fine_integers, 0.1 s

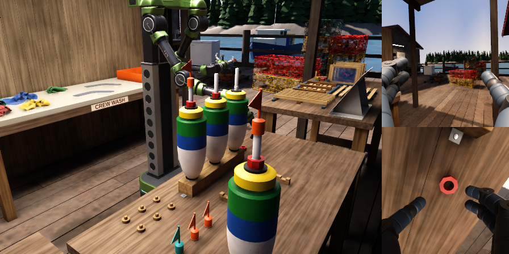R 679 -112 93, 0 -1 -100, -88 -47 0, 58, tips 0 -38 145, 12 37 146, -12 36 146. L 176 441 470, -39 84 38, 88 46 -12, 108, tips 0 63 145, 12 -62 147, -12 -62 146. Base. Camera 1429 -1552 726, -59 73 -34, 78 62 -1
67947,-11216,9259,26854,-16216,113,5761,0,-3800,14520,1152,3709,14644,-1151,3631,14607,17597,44055,47029,-7254,-9875,-8804,10775,0,6322,14517,1151,-6165,14653,-1152,-6162,14640,0,0,0

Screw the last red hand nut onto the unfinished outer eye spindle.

67381,-11371,8279,26890,-16307,-3,5824,0,-3748,14488,1152,3764,14647,-1152,3665,14611,17605,44067,47019,-7246,-9872,-8810,10836,0,6389,14512,1151,-6190,14643,-1151,-6243,14634,19,-16,0
